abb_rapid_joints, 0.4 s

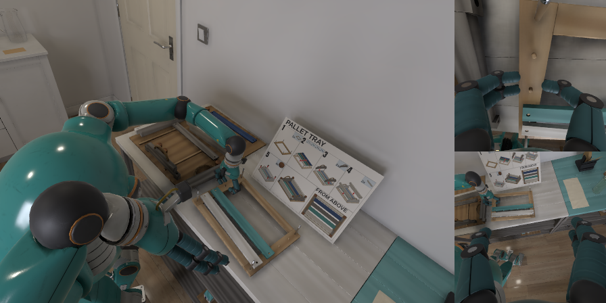R joints 117 134 -36 126 -45 87 -67, 283 -323 1258, 63 25 -73, 31 -95 -6, 126, tips 0 -75 146, 12 74 147, -12 74 147. L joints 93 44 -67 92 -98 94 -1, 510 99 845, -3 6 -100, 39 -92 -7, 30, tips 0 25 129, 12 -22 130, -12 -22 130. Torso joints 425. Base. Camera 220 -587 1683, 28 70 -66, 95 -29 10
T_ROB_R: MoveAbsJ [117.5,134.5,-35.9,125.9,-44.6,87.1,-67.3], vmax, fine, tool0;
T_ROB_R: g_MoveTo 126.1;
T_ROB_R: Set_thumb [0.0,-74.9,145.6];
T_ROB_R: Set_index [11.5,73.6,146.7];
T_ROB_R: Set_middle [-11.5,73.6,146.7];
T_ROB_L: MoveAbsJ [93.1,44.3,-66.9,91.7,-98.2,94.5,-0.7], vmax, fine, tool0;
T_ROB_L: g_MoveTo 30.2;
T_ROB_L: Set_thumb [0.0,25.3,128.8];
T_ROB_L: Set_index [11.5,-21.7,130.0];
T_ROB_L: Set_middle [-11.5,-22.2,130.2];
Set_torso [425.4];
Set_base [0.0,0.0,0.0];

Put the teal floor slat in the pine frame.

T_ROB_L: MoveAbsJ [91.0,43.7,-66.6,92.6,-100.2,91.0,3.5], vmax, fine, tool0;
T_ROB_L: g_MoveTo 15.6;
T_ROB_L: Set_thumb [0.0,10.9,121.6];
T_ROB_L: Set_index [11.5,-9.3,124.7];
T_ROB_L: Set_middle [-11.5,-9.3,124.7];
Set_base [-0.2,0.2,0.0];
